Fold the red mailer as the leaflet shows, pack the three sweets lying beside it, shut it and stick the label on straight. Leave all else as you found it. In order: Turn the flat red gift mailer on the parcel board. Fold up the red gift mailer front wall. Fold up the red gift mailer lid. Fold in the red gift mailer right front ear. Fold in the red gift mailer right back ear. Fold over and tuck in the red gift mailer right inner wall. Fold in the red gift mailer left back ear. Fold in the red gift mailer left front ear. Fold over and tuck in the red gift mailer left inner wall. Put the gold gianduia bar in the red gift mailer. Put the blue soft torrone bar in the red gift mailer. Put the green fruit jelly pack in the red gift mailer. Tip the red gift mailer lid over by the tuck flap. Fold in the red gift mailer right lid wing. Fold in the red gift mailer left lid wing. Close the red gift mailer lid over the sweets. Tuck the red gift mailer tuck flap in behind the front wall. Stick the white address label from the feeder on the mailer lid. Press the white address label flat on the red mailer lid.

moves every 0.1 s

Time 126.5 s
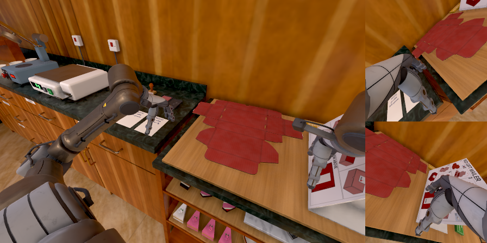C535 R589587319500600500563500577104t509490633i525612635m507613635r489613631e638538242 L483596377500600500437499423104t509510633i525388635m507387635r489387631e402598330 E539535

R500499498 L500499498
E490502
E465506
E431511
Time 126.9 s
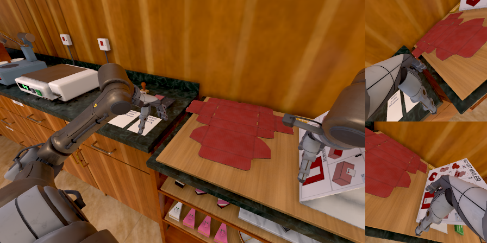C536 R581587326500600500557500582104t509490633i525612635m507613635r489613631e636537252 L471595375500600499443499418104t509510633i525388635m507387635r489387631e394598322 E535536

E400516
E380519
E377520
E392518
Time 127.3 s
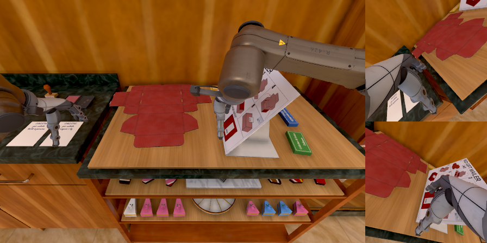C540 R533585349500600500518500598104t509490633i525612635m507613635r489613631e613536305 L412594349500600499482499402104t509510633i525388635m507387635r489387631e364596268 E511540

E423513
hold
hold
hold
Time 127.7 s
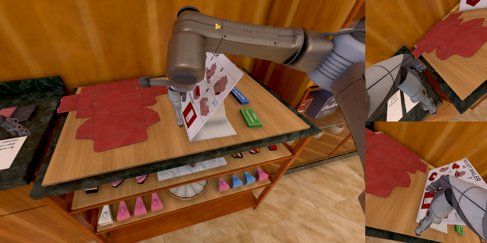C542 R500584353500600500492500600104t509490633i525612635m507613635r489613631e589534331 L383593321500600499508499400104t509510633i525388635m507387635r489387631e358595231 E496542

hold
hold
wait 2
R501498499 L501497499
R501494499e499495500 L501493499e500494502
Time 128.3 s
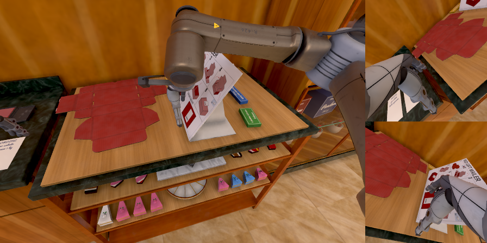C543 R499584353500600500492500600104t509490633i525612635m507613635r489613631e589535331 L382592320500600499508499400104t509510633i525388635m507387635r489387631e358595230 E495542

R501487499e500489500 L501487499e500488501
R501481499e500484500 L501481499e500482501
R502476499e500480500 L501476499e499478503
R501475499e499478500 L501474499e499477503
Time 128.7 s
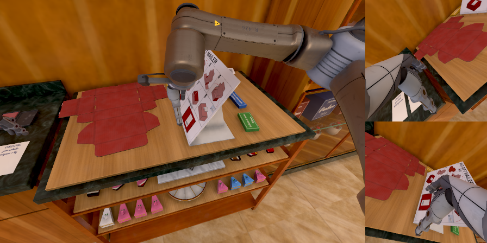C543 R499583353500600500492500600104t509490633i525612635m507613635r489613631e589534331 L382591320500600499508499400104t509510633i525388635m507387635r489387631e358594230 E495542

R501476499e499479500 L501475499e499478503
R501480499e499482500 L501479499e500480502
R501480499e500482500 L501480499e500481501
R501481499e500482500 L502480499e501481501
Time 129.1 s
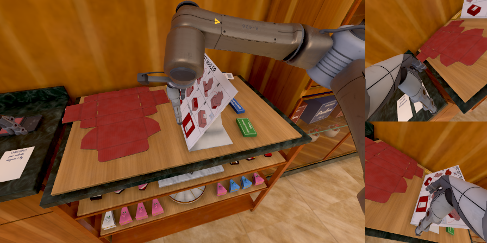C543 R499582353500600500492500600104t509490633i525612635m507613635r489613631e589534331 L382591320500600499508499400104t509510633i525388635m507387635r489387631e358595231 E495542

R501480499e500481500 L502479499e501480501
R502478498e500479500 L501477499e500479501
R502477498e500479500 L501477499e500478501
R501477499e499479500 L501477498e500478501
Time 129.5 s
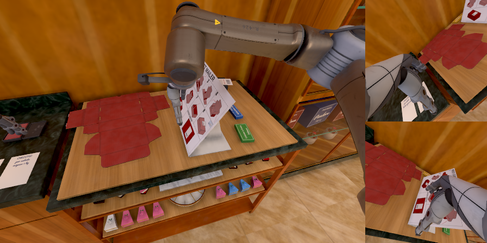C543 R499582353500600500492500600104t509490633i525612635m507613635r489613631e589535331 L382591320500600499508499400104t509510633i525388635m507387635r489387631e358595231 E495542

R501478499e499481501 L501478498e500479501
R501479499e499481500 L501479499e500480501
R501481499e499482500 L501480499e500481501
R501481499e500482500 L501480499e500481502
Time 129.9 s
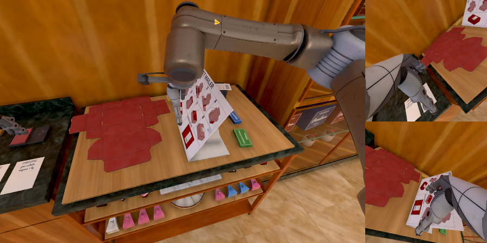C543 R499582353500600500492500600104t509490633i525612635m507613635r489613631e589534331 L382591320500600499508499400104t509510633i525388635m507387635r489387631e358595230 E495542

R501481499e500483500 L501481499e501481501
R502484499e500484501 L502484499e502484499
R502491498e500490501 L502490499e502490499
hold
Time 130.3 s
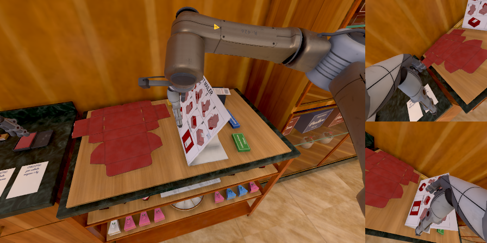C542 R499584353500600500492500600104t509490633i525612635m507613635r489613631e589535331 L383593320500600499508499400104t509510633i525388635m507387635r489387631e358596230 E495542

R501499499 L501499499
hold
hold
hold
hold
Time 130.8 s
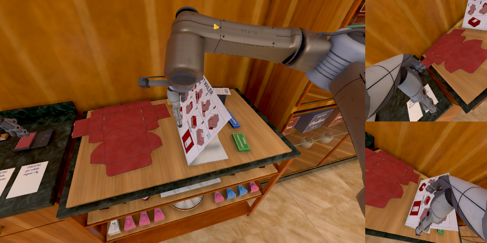C543 R499584353500600500492500600104t509490633i525612635m507613635r489613631e589535331 L382593320500600499508499400104t509510633i525388635m507387635r489387631e358595230 E495542

R500500496498500502500
R498504492495501504500
R496507487492502507500e504508500
R493509481487503511500e507509499
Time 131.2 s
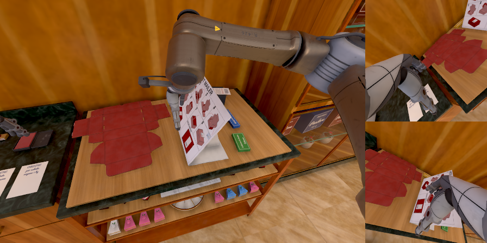C543 R497586350495600493493507600104t509490633i525612635m507613635r489613631e590537331 L382593320500600499508499400104t509510633i525388635m507387635r489387631e358595230 E495542

R490509475483504514500e508515499
R488507469479506517500e509521499
R485504465474508519500e512522498
R484499463470510522500e513524496
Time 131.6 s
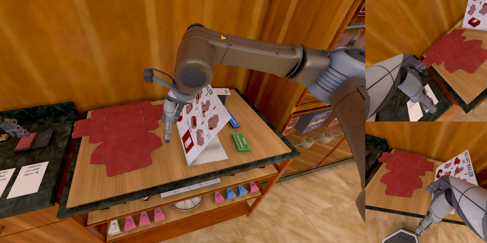C543 R491589336470589466497535594104t509490633i525612635m507613635r489613631e594544331 L382593320500600499508499400104t509510633i525388635m507387635r489387631e358595230 E495542

R483491463466513524500e515529495
R482480466461517525500e518532493
R484470472456520526500e517533491
R487461481451523526500e520535488
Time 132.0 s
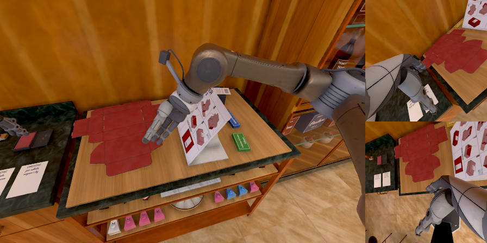C543 R481579321433543440495579562104t509490633i525612635m507613635r489613631e601555328 L382592320500600499508499400104t509510633i525388635m507387635r489387631e358595230 E495542

R492455495447525525500e520538486
R498450512443527524500e520537484
R505451528438529523500e521537481
R513457544434529521500e520535480
